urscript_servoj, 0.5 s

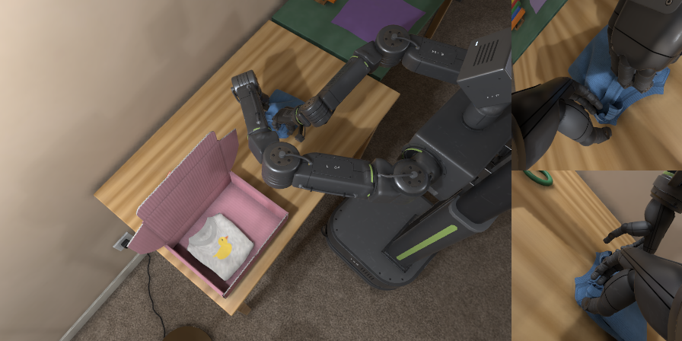R joints 92 -15 -100 77 -124 75 -93, 472 221 36, 0 0 -100, 97 24 0, 30, tips 13 18 104, 18 61 105, 3 61 105, -11 61 102, -23 62 92. L joints 95 43 -102 75 109 -72 -51, 573 244 42, -6 33 -94, -18 92 34, 30, tips 12 -18 104, 18 -61 105, 3 -61 105, -11 -61 102, -23 -62 92. Torso joints 561. Base. Camera 65 682 1116, 31 -25 -92, -69 -72 -4
servoj([1.5998, -0.2644, -1.7527, 1.3483, -2.1574, 1.3066, -1.6277]) # right
rq_move(161) # right
set_thumb([0.013, 0.018, 0.104]) # right
set_index([0.018, 0.061, 0.105]) # right
set_middle([0.003, 0.061, 0.105]) # right
set_ring([-0.011, 0.061, 0.102]) # right
set_little([-0.023, 0.062, 0.092]) # right
servoj([1.6578, 0.7538, -1.7756, 1.3070, 1.9003, -1.2493, -0.8900]) # left
rq_move(161) # left
set_thumb([0.012, -0.018, 0.104]) # left
set_index([0.018, -0.061, 0.105]) # left
set_middle([0.003, -0.061, 0.105]) # left
set_ring([-0.011, -0.061, 0.102]) # left
set_little([-0.023, -0.062, 0.092]) # left
set_torso([0.561])
set_base([0.000, 0.000, 0.0000])

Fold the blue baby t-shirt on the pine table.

servoj([1.6013, -0.2743, -1.7493, 1.3380, -2.1519, 1.2967, -1.6496]) # right
rq_move(160) # right
servoj([1.6878, 0.7485, -1.8154, 1.3077, 1.8904, -1.2704, -0.8812]) # left
rq_move(162) # left
set_torso([0.560])
set_base([0.000, 0.000, 0.0001])
